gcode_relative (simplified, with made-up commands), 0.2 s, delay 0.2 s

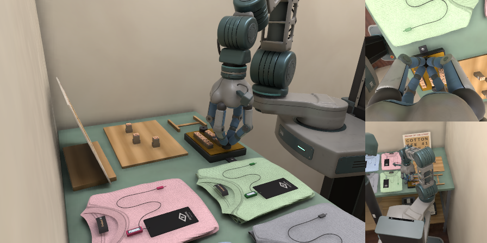R 411 105 58, 0 0 -100, 68 -73 0, 12, tips 0 -16 157, 15 0 157, 0 16 157, -15 0 157. Base. Camera 650 702 353, -18 -91 -37, -98 19 2

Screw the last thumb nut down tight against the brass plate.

G91 G1 X0.0 Y0.0 Z0.0 A-0.2 B0.1 C25.3 S12.8
